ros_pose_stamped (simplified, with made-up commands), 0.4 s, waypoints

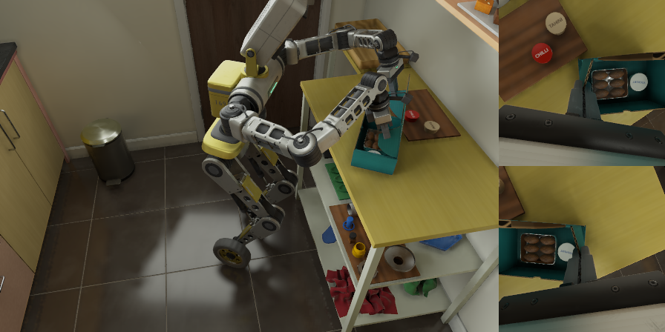R 539 -92 183, 36 7 -93, 29 -96 4, 1. L 538 148 183, 36 -7 -93, -29 -96 -4, 1. Base. Camera 491 -1145 1043, -28 64 -72, 93 36 -4
right_pose: {position: {x: 0.5387, y: -0.0923, z: 0.1829}, orientation: {x: -0.971, y: -0.147, z: -0.189, w: 0.009}}
right_gripper: {position: 0.0014}
left_pose: {position: {x: 0.5381, y: 0.1479, z: 0.1831}, orientation: {x: 0.971, y: -0.148, z: 0.189, w: 0.009}}
left_gripper: {position: 0.0014}
base: {forward: 0.0000, left: 0.0000, turn_left: 0.000}

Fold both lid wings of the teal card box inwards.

right_pose: {position: {x: 0.5266, y: -0.0797, z: 0.1761}, orientation: {x: -0.971, y: -0.008, z: -0.238, w: 0.001}}
right_gripper: {position: 0.0002}
left_pose: {position: {x: 0.5261, y: 0.1364, z: 0.1762}, orientation: {x: 0.971, y: -0.010, z: 0.239, w: 0.003}}
left_gripper: {position: 0.0000}
